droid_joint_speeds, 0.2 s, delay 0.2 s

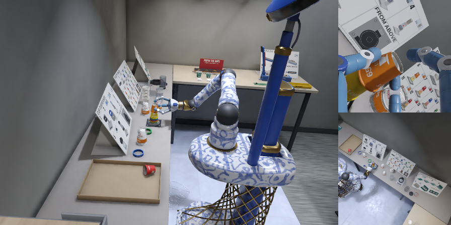R joints 102 70 37 101 73 60 -101, 437 -382 140, 98 17 1, 14 -84 52, 42, tips 0 -30 146, 23 14 145, -26 16 146. Torso joints 545. Base. Camera 359 1110 877, -1 -89 -46, -100 -3 7

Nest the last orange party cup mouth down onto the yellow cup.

[-0.03, 0.13, -0.05, -0.09, -0.03, 0.02, -0.05, 0.71, 0.000, -0.005, 0.003, 0.000, 0.000, 0.000, -0.008, 0.005, 0.004, 0.000, 0.000, 0.000, 0.00]
